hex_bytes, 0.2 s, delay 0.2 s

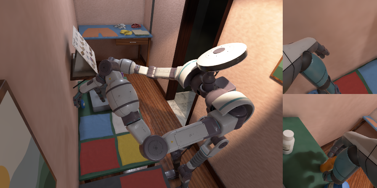R -344 1051 1604, 0 100 0, -71 0 71, 48, tips 21 24 153, 30 92 155, 6 92 155. L -247 664 744, 0 100 1, 96 0 28, 119, tips 22 14 152, 30 -130 154, 6 -130 154. Base. Camera 1110, 4 62 78, 100 -7 0

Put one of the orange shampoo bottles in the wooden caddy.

800800800800800800ABA7FD8448008007BD8008007B87FD800800800800800800000800800800800800800800800800800800800
